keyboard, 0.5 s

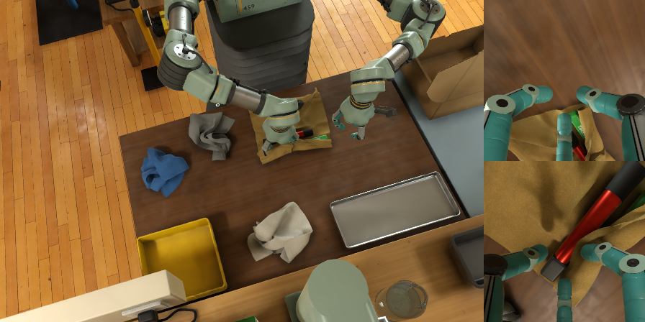R 25 1115 584, -6 98 20, 31 20 -93, 46, tips 0 -30 147, 26 15 147, -28 17 148. L 249 1084 595, 0 100 0, 27 0 -96, 33, tips 0 24 146, 21 -12 147, -21 -12 146. Base. Camera 1953, -7 91 42, 100 7 0

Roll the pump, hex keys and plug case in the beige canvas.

R> a3 w7 x1 middle 1 -1 -1
